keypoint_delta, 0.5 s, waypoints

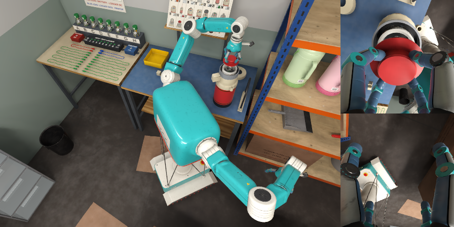R 500 1152 331, 1 100 -2, -76 0 -65, 126, tips 0 -72 124, 72 0 123, 0 73 123, -73 0 123. L 305 859 962, -2 100 0, 62 1 -78, 51, tips 0 33 123, 33 0 123, 0 -32 123, -32 0 123. Base. Camera 2019, -5 82 56, 100 6 0

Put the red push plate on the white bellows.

R500499500t500500500i500500500m500500500r500500500 L502503501492500509513501488t500483494i475500491m501524490r525500490 B500500500
